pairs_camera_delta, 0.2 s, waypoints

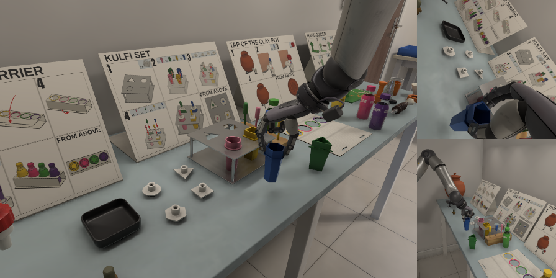R 143 18 587, -3 89 46, -90 -23 38, 32, tips 13 15 104, 20 60 105, 5 60 105, -8 34 50. Base. Camera 399, 2 -89 -46

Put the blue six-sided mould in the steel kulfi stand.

position x=-7 y=-67 z=-12 rotation rx=-0.1 ry=+3.4 rz=+1.7 grip=-15 thumb thumb_x=+1 thumb_y=+14 thumb_z=-3 index index_x=-1 index_y=-6 index_z=-2 middle middle_x=+0 middle_y=-8 middle_z=-2 ring ring_x=+0 ring_y=+0 ring_z=-1
